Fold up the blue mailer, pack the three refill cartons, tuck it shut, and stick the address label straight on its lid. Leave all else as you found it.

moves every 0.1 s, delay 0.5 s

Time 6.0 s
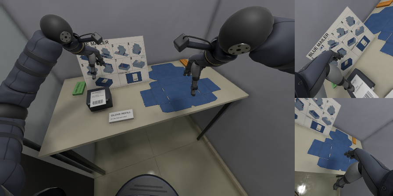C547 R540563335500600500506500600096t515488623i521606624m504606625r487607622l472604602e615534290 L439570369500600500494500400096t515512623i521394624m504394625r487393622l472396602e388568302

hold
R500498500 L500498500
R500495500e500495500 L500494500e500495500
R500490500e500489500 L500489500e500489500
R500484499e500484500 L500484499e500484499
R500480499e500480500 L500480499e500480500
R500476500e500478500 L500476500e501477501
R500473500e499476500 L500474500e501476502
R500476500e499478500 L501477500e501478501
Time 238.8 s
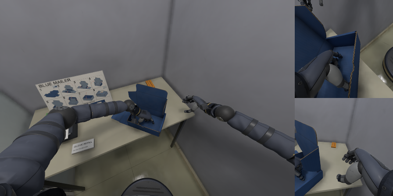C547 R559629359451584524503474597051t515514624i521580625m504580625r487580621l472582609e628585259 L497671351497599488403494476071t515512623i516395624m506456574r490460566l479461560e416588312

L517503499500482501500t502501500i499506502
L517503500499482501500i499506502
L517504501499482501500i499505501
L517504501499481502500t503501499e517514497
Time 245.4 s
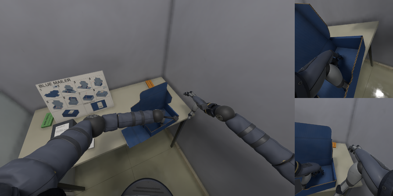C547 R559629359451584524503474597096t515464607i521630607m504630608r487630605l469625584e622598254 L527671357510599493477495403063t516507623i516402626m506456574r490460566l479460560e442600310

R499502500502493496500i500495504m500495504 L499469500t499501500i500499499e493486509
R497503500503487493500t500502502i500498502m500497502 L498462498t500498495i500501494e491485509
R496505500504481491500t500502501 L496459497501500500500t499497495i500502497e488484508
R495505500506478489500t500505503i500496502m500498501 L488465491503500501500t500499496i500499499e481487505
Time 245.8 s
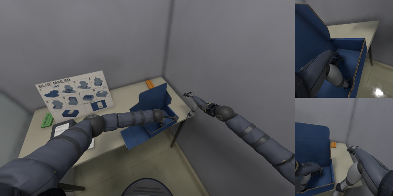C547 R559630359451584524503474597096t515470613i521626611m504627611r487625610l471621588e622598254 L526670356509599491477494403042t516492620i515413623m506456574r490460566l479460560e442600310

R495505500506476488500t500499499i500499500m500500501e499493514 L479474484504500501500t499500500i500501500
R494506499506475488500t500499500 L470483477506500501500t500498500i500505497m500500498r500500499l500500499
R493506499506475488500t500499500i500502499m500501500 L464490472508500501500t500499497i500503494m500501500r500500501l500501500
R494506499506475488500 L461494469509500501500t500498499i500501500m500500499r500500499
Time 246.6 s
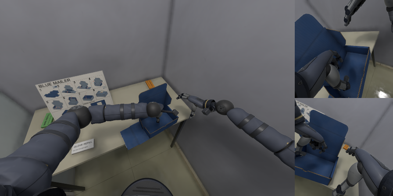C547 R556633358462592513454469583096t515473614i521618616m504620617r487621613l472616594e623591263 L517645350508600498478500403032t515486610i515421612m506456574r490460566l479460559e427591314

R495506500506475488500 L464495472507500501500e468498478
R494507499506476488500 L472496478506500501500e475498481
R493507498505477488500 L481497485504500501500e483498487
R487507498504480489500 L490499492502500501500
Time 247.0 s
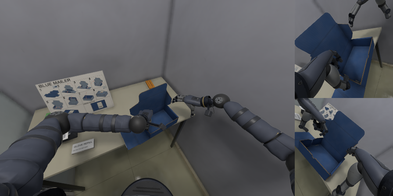C547 R554636358476597511422474557096t515474615i521619615m504620617r487621613l472616594e619592270 L500642337508599512477513403032t515485609i516421610m506457574r490460566l479461560e409592307

R478508498504485492500 L497500497
R468508497503491496500
R461508496501496498500 L500500500
R465506497
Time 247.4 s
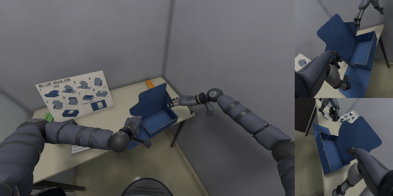C547 R552639358490599513403487521096t515474615i521619615m504620617r487621613l472616594e614592278 L485640326507597523477524406032t516485608i516421608m506456574r490460566l479461560e396591298

R474505497
R486502498
R496501499
hold
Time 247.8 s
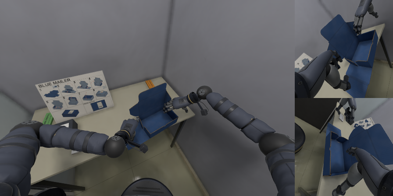C547 R543643357498598517400499498096t515474615i521619615m504620617r487621613l472616594e608593285 L483639324506597525477526406032t516485608i516421608m506456574r490460566l479461560e393591296

L500500500
hold
hold
hold
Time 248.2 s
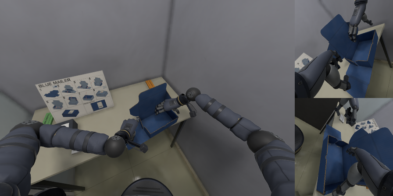C547 R532645356499598517400500497096t515474615i521619615m504620617r487621613l472616594e603595288 L483639324506597525477526406032t516485608i516421608m506456574r490460566l479461560e393590296

R501499499 L500499499
L500499498
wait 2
R496508500
R493518501 L500500500
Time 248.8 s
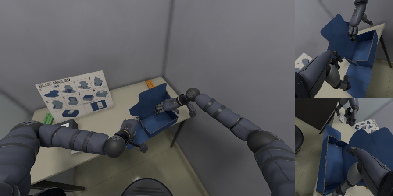C547 R532645356499598517400499497096t515474615i521619615m504620617r487621613l472616594e603595288 L482639324506597525477526406032t516485608i516421608m506456574r490460566l479461560e393590296

R491530504
R489538508500499500500e481511505
R490539509
R494536508
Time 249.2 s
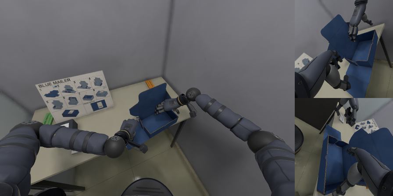C547 R532644355499598517400499497096t515474615i521619615m504620617r487621613l472616594e603595288 L482639324506597525477526406032t516485608i516421608m506456574r490460566l479461560e393591296

R497531504
R499524501
R500517500
R501512499
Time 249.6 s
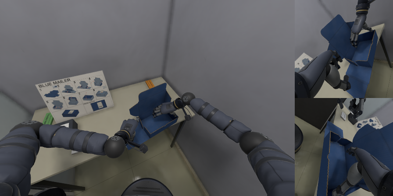C547 R528657357499599517400499496096t515474615i521619615m504620617r487621613l472616594e597600289 L482639324506597525477526406032t516485608i516421608m506456574r490460566l479461560e393591296

R500508500
R500505500
Rm500499500
hold
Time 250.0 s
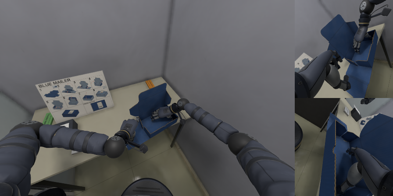C547 R526670359498599517400499496096t515474615i521619615m504620617r487621613l472616594e590604290 L482639324506597525477526406032t516485608i516421608m506456574r490460566l479461560e393591296

hold
R501504500 L496506499501503499500
R501505499m501499501 L491513498503507499500
R501505499i501499501 L484522497506511498500
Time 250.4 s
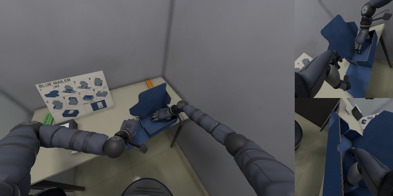C547 R526674360498598518400499496096t515474615i521620615m504621617r487621613l472616594e588606290 L482639324506597525477526406032t516485608i516421608m506456574r490460566l479461560e393591296

L480530496507515497500
Rt501501501m501498501 L477536492506517497500e472489470
L477538489505516497500e478492473
L479537487504514498500e484496478
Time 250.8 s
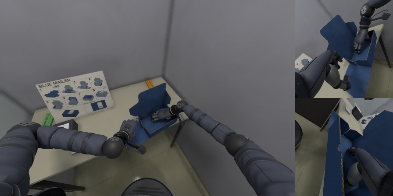C547 R526674360498598518400499496096t515474615i521620615m504621616r487621613l472616594e588606290 L481641323507596526474527407032t516485608i516421608m506456574r490460566l479461560e391590295

L481534487502512498500
Rt502501501 L486525490501509499500
L491516494501506500500
L496508498
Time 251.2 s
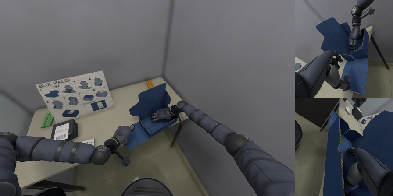C547 R526674360498598518400499496096t515474615i521620616m504620617r487621613l472616594e588606290 L473654321517593532456537418032t516485608i516421608m506456574r490460566l479461560e380587284

hold
L501500501
hold
Rt501502500
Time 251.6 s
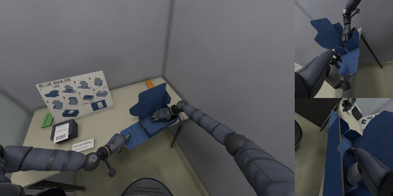C547 R526674360498598518400499496096t515473615i521619616m504620617r487621613l472616594e588606290 L466667316524591532444540428032t516485608i516421608m506456574r490460566l479461560e375586276

Ri500499500
Rm500498501 L501500501
Ri500499500 L501499502
hold
Rt502501501m501497502 L500500501
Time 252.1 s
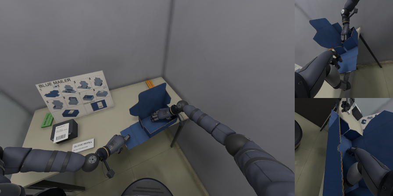C547 R526674360498598518400499496096t515473615i521619616m504620617r487621613l472616594e588606290 L465668315525591532443541428032t516485608i516421608m506456574r490460566l479461560e375587275

hold
hold
L501506501
L503512502
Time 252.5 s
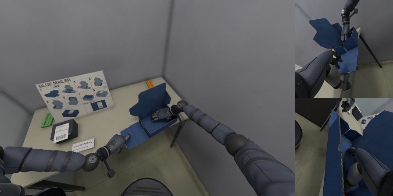C547 R526674360498598518400499496096t515474615i521619615m504621616r487621613l472616594e588606290 L466668316525591532443541429032t516485608i516421608m506456574r490460566l479461560e375587275

L504517504
L506519505
L510515507
Rm500497501 L514508509
Ri500500501 L516501510
L514497510e509502512
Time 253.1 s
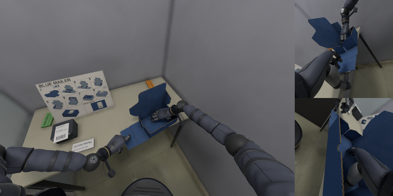C547 R526674360498598518400499496096t515474615i521619615m504620617r487621613l472616594e588606290 L466670316525591532443541428032t516485608i516421608m506456574r490460566l479461560e376588275

L509491507500500499500
L504485503501500498500
Rt501502501i500499500m500496501 L502481501503500497500
L503479501505500497500
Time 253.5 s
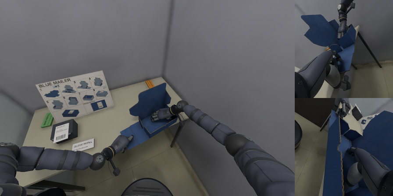C547 R526674360498598518400499496096t515474615i521619615m504620617r487621613l472616594e588606290 L470676319525591532443541428032t516485608i516421608m506456574r490460566l479461560e381594278

L503480502505500496500
L505480503506500496500
L507481504506499497500e499499501
L508482505506498498500e502500504
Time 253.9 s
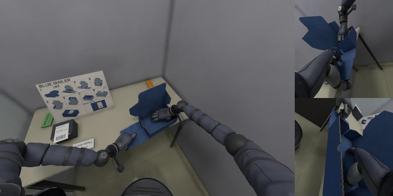C547 R526674360498598518400499496096t515474615i521620616m504620617r487621613l472616594e588606290 L474673321526591533444542429032t516485608i516421608m506456574r490460566l479461560e382594281

Rm501497502 L510482506507498499500
L512482507507497501500
L514482509505496504500t500499499
L516482511503495507500
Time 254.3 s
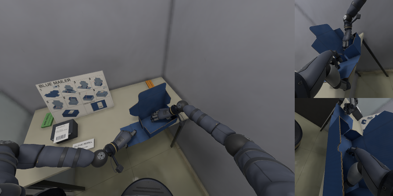C547 R526674360498598518400499496096t515474615i521619616m504620616r487621613l472616594e588606290 L476663322531586540446551432032t516485608i516421608m506456574r490460566l479461560e380592279

L520482513501494510500
L523482516499493514500e529506531
L527484518498493518500e540505539
L529487519496494520500e548504540
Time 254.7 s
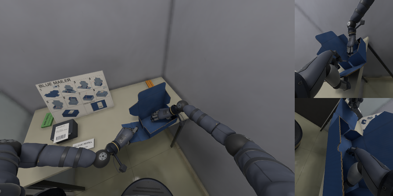C547 R526674360498598518400499496096t515474615i521619616m504620617r487621613l472616594e588606290 L480655325530581550449558436032t516485608i516421608m506456574r490460566l479461560e382593280

Rt502502501 L531491520495494521500e554502538
L530495519494495520500t499500501e555499533
L524497515494497515500e544497523
L517499510496499510500e529497514
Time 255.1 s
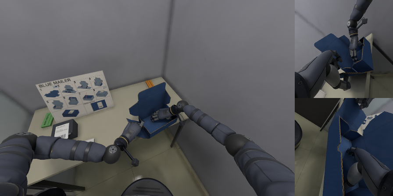C547 R526674360498598518400499496096t515474615i521619616m504620617r487621613l472616594e588606290 L488647330513584553447551433031t516485607i516421608m506456574r490460566l479461560e391595290

L509500506
L503501502499500501500
L500500501t501500499
hold
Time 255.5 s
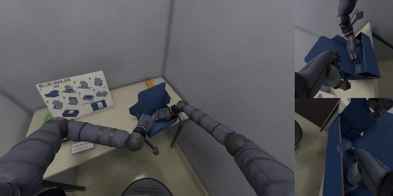C547 R526674360498598518400499496096t515474615i521619616m504620617r487621613l472616594e588606290 L500643338483586547441529425031t516485607i516421608m506456574r490460566l479461560e413596306

hold
hold
Rt501502501
Rm501497501 L500501501t501499500
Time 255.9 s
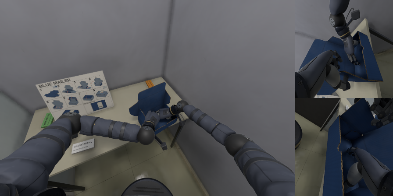C547 R526674360498598518400499496096t515474615i521619616m504620617r487621613l472616594e588606290 L504643341474586544439521423031t515485608i516421608m506456574r490460566l479461560e421596310

L500502501
hold
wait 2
L495501498501500498500
L488502493502500497500
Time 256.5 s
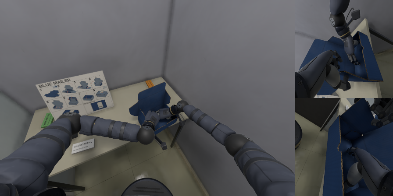C547 R526674360498598518400499496096t515474615i521619616m504620617r487621613l472616594e588606290 L504643341475586544439521424031t516485607i516421608m506456574r490460566l479461560e421596310

L480503488504500494500
L473504484505501492500
L468507481505502490500e458499477
L467510481504502489500t500501500e457497474
L468514481503502490500e460497471
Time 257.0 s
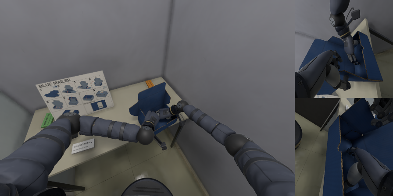C547 R526674360498598518400499496096t515474615i521619616m504620617r487621613l472616594e588606290 L503643340476586544439522424031t516485608i516421608m506456574r490460566l479461560e419596309

L469516482502501492500e465497471
L469515484501499495500e471495474
L468511486500497498500e475493477
L466504489499495500500e477490480
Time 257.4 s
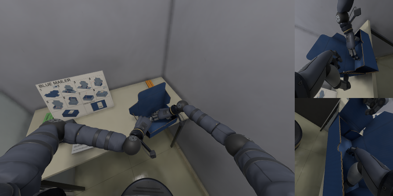C547 R526674360498598518400499496096t515474615i521619616m504620617r487621613l472616594e588606290 L492645334486585550441534426031t516485608i516421608m506456574r490460566l479461560e405597301

L464500491499493501500e478487482
L465498493499492501500
Ri501499500 L468497494498492501500
L476497496499494501500
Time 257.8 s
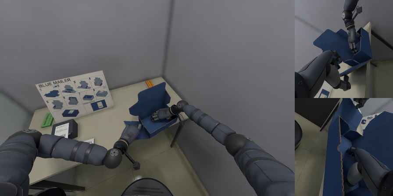C547 R526673360498598518400499496096t515474615i521619616m504620617r487621613l472616594e588606290 L479650326497585553445543428032t516485608i516421608m506456574r490460566l479461560e389595289

L485498497499496501500
Ri500499501 L493499499
hold
L500501501
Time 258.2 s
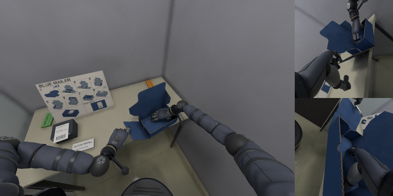C547 R526674360498598518400499496096t515474615i521619616m504620617r487621613l472616594e588606290 L463651321492585552452542423032t516485608i516421608m506456574r490460566l479461560e380590280

hold
Rm500497502
Lt500501504i500497505m500500504
Lt501508512i501488513m499496521r500501513l501501504
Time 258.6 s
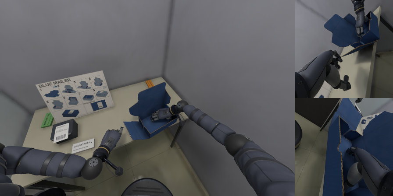C547 R526674360498598518400499496096t515474615i522619615m504620617r487621613l472616594e588606290 L456650319488586550457541419032t516485608i516421608m506456574r490460566l479461560e376587276

Lt499517515i503476514m498474543r498489539l501499526
Lt494523511i503478510m498448545r497461554l497476546
Lt498519504i505487503m499448529r496436541l492441540
L500500501t502511500i503499502m500465509r499450519l492439519
Rt502502501 Lt503504499i502500500m500483499r501473501l496457497
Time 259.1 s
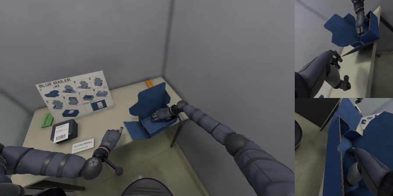C547 R526674360498598518400499496096t515474615i521619616m504620617r487621613l472616594e588606290 L455650319488586550457541420033t516486610i516419611m506457577r490460567l479461560e376587276

Ri500500501 Lt501501500m500490500r501487498l501489496
Ri499500500m501497501 Lm500494500l500493496
Li500499500
Ri500499500 Li500500501r500498499
